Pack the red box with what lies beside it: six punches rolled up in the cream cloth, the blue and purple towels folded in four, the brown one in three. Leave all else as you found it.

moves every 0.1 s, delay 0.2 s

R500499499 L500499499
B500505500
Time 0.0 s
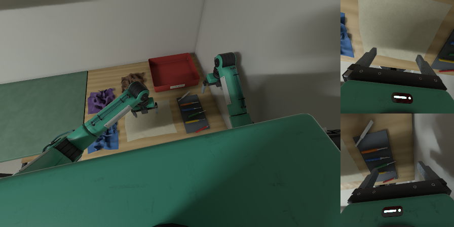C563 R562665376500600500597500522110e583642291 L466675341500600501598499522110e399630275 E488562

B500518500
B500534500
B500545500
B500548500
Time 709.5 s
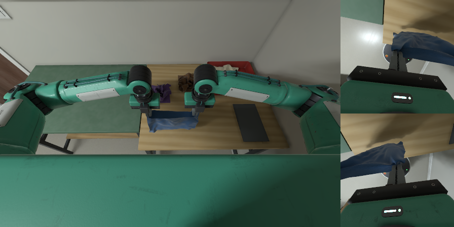C560 R527635326501600500600499501002e618592313 L476634325499600500600501501002e385592314 E500560

R500517503 L500517504
R500516509 L500515510
R500515514 L500515514
R500513518 L500514517
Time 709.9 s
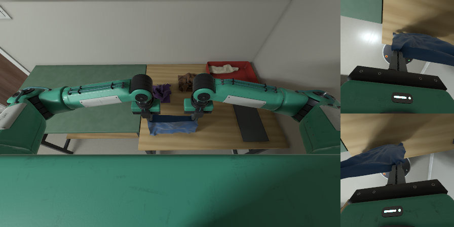C560 R528642325501600499600499501002e618595311 L476641325499600500600501501002e385595312 E500560

R500513519 L499513519
R499513518 L499512519
R499513518e495500504 L499512518
R499512518 L499513518
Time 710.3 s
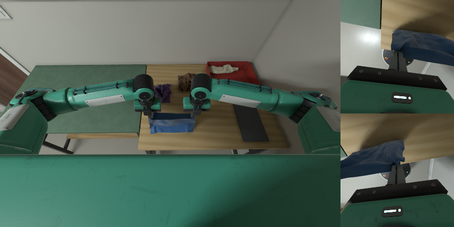C560 R528648331501600499600499501002e617597310 L476647331499600500600501501002e386597312 E500560

R500512518 L500513518e505499504
R500512517 L500513517
R500513516 L500512516
R500513516 L500513515
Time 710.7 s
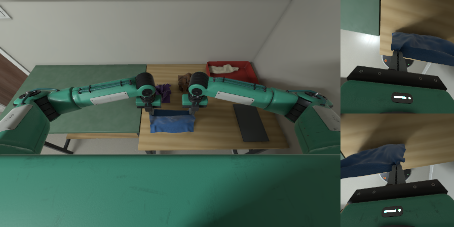C560 R527654341501600499600499501002e615597312 L476654340499600500600501501002e387597312 E500560

R500514516 L499514516
R500515516 L499515516
R500515516 L500515516
R500515517 L500515517
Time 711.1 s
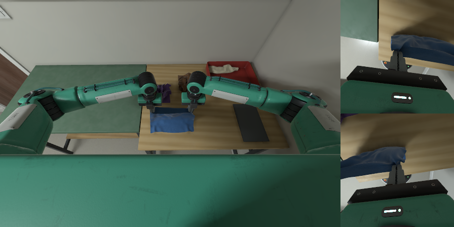C560 R527660348501600499600499501002e612599312 L476660347499600500600501501002e389599313 E500560

R500516517 L500516517
R500516518 L500516517
R500516518 L499516517
R500515517 L499516517
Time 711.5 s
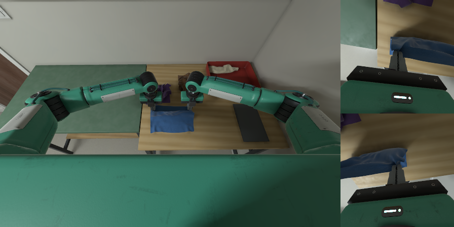C560 R527668356501600499600499501002e609601313 L476667355499600500600501501002e393601314 E500560

R500516516 L499516516
R500516513e488502505 L500516513
R500517509 L500517509
R500517504 L500517504
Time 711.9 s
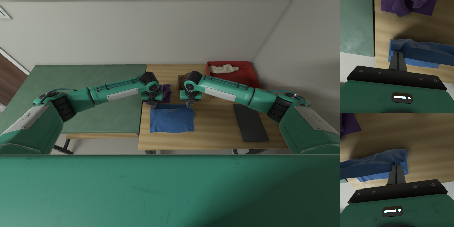C560 R527675363501600499600499501002e604603315 L475674363499600500600501501002e397603315 E500560

R500517499 L500517499
R500517494 L500517493e504506499
R500516490 L500517490
R500515487 L499514487
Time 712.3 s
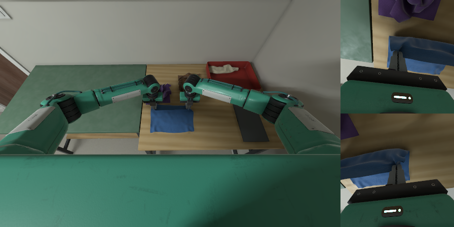C560 R527683366501600500600499501002e601605315 L475682365499600500600501501002e400606314 E500560

R500514485 L500513485
R500512483 L500511483
R500508483 L500509483
R501506483 L500506483
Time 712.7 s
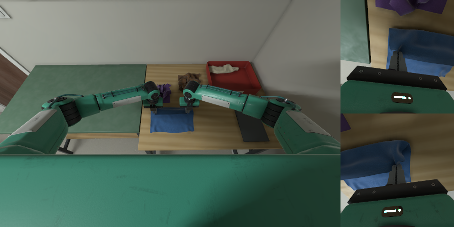C560 R527690361501600500600499501002e602609312 L475689361499600500600501501002e400608312 E500560

R500504484 L501504483
R500501485 L500501485
R500499486e503499498 L500499486
R500497488e503497500 L500497488
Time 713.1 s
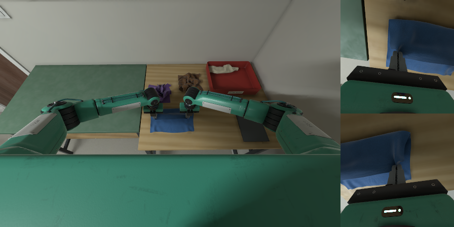C560 R527693354501600500600499501002e604611309 L476692354499600500600501501002e398611310 E500560

R500495489 L500496489
L500497493
L500498497
hold
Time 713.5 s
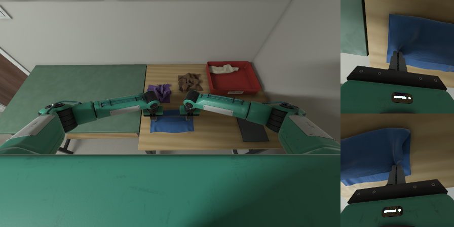C560 R527692349501600500600499501002e606611308 L476691349499600500600501501002e396611308 E500560

R500499499
hold
hold
hold
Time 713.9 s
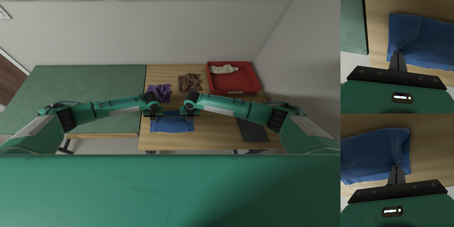C560 R527692349501600500600499501002e606611308 L476691348499600500600501501002e395611308 E500560

R501500495 L501500495
R501502491 L501501491
R502502488 L501502488
R502502487 L501502487
R502503487 L502503486
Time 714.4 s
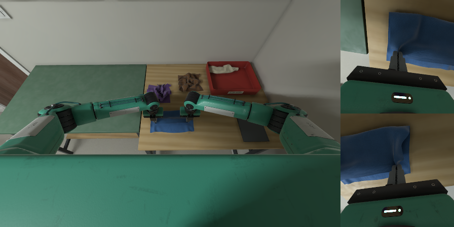C560 R528693347501600500600499501002e607611307 L476691347499600500600501501002e395612307 E500560

R502504487 L502504486e499501498
R502504487500500501500 L501504487
R502504488 L501503488500500499500
R501504489 L501504488
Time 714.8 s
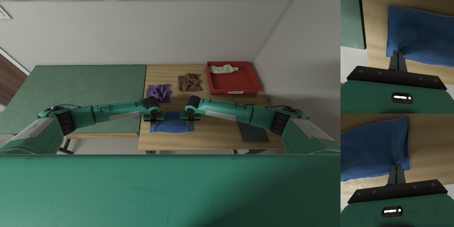C560 R528694342501600500600499501002e609612305 L477693341499600500600501501002e394613306 E500560

R500503490 L500504490
R498504493 L502504494
R496505497 L504505497
R495506499 L505506499
